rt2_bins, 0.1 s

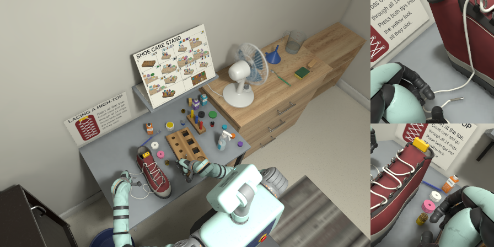R 449 -20 144, 11 26 -96, 99 -6 10, 7, tips 14 26 90, 15 53 92, 6 36 62. L 588 201 75, -7 -23 -97, -97 25 1, 6, tips 15 -26 90, 15 -53 92, 6 -37 62. Base. Camera -18 365 1505, 42 -36 -83, -62 -78 3

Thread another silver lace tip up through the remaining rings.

0 128 128 128 128 128 128 234 128 128 128 128 128 128 128 128 128 123 132 129 129 128 143 236 128 128 128 128 128 128 128 128 128 128 128 128
